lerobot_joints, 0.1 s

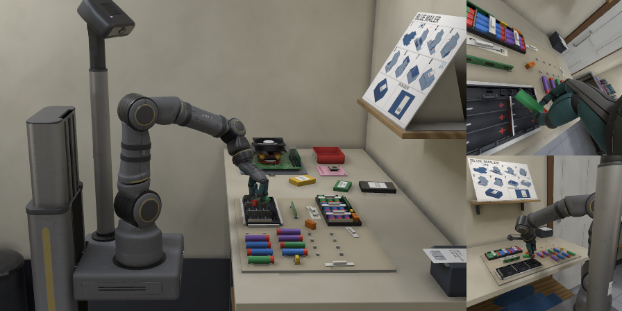R joints -43 -6 -11 119 -41 69 96, 394 80 73, -4 -3 -100, 65 -76 0, 6, tips 13 26 104, 15 51 105, 5 38 53. Torso joints 386. Base. Camera 264 -1561 668, 3 96 -27, 100 -3 1
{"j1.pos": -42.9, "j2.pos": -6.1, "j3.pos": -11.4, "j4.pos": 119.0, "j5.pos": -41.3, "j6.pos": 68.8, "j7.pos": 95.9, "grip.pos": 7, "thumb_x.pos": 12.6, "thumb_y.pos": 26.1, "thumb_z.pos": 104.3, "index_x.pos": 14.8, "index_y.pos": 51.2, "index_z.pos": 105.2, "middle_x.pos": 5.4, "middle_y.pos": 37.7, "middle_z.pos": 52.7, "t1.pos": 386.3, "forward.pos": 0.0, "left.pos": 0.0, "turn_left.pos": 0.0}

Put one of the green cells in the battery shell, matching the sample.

{"j1.pos": -45.2, "j2.pos": -4.1, "j3.pos": -9.4, "j4.pos": 117.0, "j5.pos": -41.5, "j6.pos": 61.7, "j7.pos": 84.8, "grip.pos": 0, "thumb_x.pos": 16.6, "thumb_y.pos": 44.1, "thumb_z.pos": 98.3, "index_x.pos": 15.8, "index_y.pos": 35.3, "index_z.pos": 98.5, "middle_x.pos": 5.4, "middle_y.pos": 37.7, "middle_z.pos": 52.5, "t1.pos": 386.3, "forward.pos": 0.0, "left.pos": -0.1, "turn_left.pos": 0.0}
